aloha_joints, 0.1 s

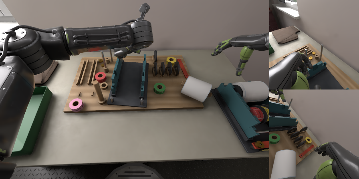R joints 104 80 -93 105 95 -58 0, 486 -356 222, 7 4 -100, 90 43 8, 96, tips 15 -12 123, 21 106 124, 4 106 126, -12 107 122, -28 105 102. L joints 94 11 -94 85 50 -99 155, 602 24 193, 52 -25 -82, -34 -94 7, 28, tips 17 -16 108, 17 -74 108, 6 -44 74, -10 -40 66, -21 -39 60. Torso joints 344. Base. Head 0 52. Camera 98 -3 546, 62 0 -78, 0 -100 0
[1.644, 0.185, -1.632, 1.491, 0.869, -1.726, 2.708, 0.29, 0.017, -0.016, 0.108, 0.017, -0.074, 0.108, 0.006, -0.044, 0.074, -0.010, -0.040, 0.066, -0.021, -0.039, 0.060, 1.807, 1.389, -1.618, 1.832, 1.665, -1.014, 0.007, 1.00, 0.015, -0.012, 0.123, 0.021, 0.106, 0.124, 0.004, 0.106, 0.126, -0.012, 0.107, 0.122, -0.028, 0.105, 0.102, 0.344, 0.000, 0.000, 0.000, -0.001, 0.900]

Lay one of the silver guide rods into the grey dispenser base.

[1.646, 0.367, -1.639, 1.658, 0.780, -1.567, 2.665, 0.18, 0.017, -0.024, 0.107, 0.017, -0.069, 0.108, 0.006, -0.044, 0.074, -0.010, -0.040, 0.066, -0.021, -0.039, 0.060, 1.807, 1.389, -1.618, 1.831, 1.666, -1.014, 0.007, 1.00, 0.015, -0.013, 0.123, 0.021, 0.106, 0.124, 0.004, 0.107, 0.125, -0.012, 0.106, 0.122, -0.028, 0.105, 0.101, 0.344, 0.000, 0.000, 0.000, -0.001, 0.900]
